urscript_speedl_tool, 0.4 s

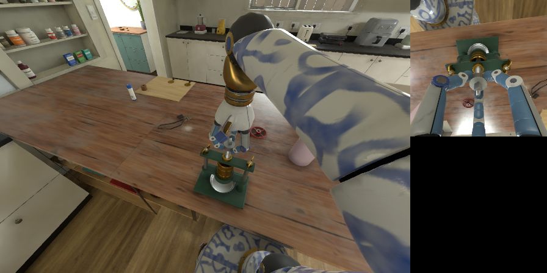R 69 307 262, -1 100 -1, -56 0 83, 25, tips 0 -20 146, 17 10 146, -19 12 146. Base. Head 20 46. Camera 557, 0 72 70, 100 0 0

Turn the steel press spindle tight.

speedl(in_tool([-0.004, 0.002, 0.004, -0.01, -0.01, 2.17]), a=5)
rq_move(236)
set_thumb([0.000, 0.000, 0.000])
set_index([0.000, 0.000, 0.000])
set_middle([0.000, 0.000, 0.000])
set_base([0.000, 0.000, 0.000])
set_head([0.00, 0.00])
